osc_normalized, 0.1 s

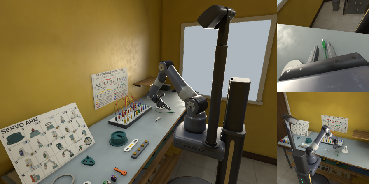R 349 -297 46, -68 -39 -62, -50 87 0, 30. Base. Camera -106 1036 606, 49 -83 -27, -87 -50 -3

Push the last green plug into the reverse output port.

[-0.014, -0.006, -0.020, 0.000, 0.001, -0.007, 0.45, 0.000, 0.000, 0.000]
